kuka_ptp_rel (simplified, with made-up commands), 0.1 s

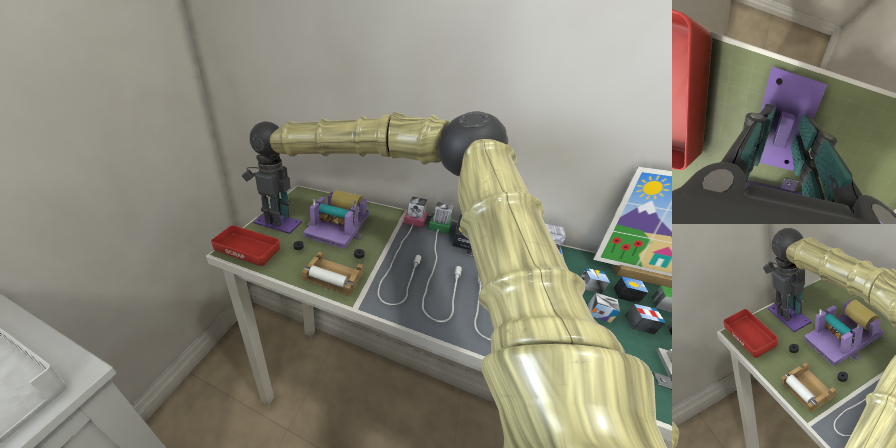R joints 110 34 67 80 109 81 2, 877 -192 27, 0 0 -100, 64 -77 0, 33. Torso joints 449. Base. Head -25 34. Camera 131 -38 496, 75 -35 -56, -42 -91 0

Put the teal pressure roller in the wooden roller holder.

PTP_REL {A1 0.89, A2 -0.15, A3 -0.18, A4 0.36, A5 -0.49, A6 0.43, A7 0.48}
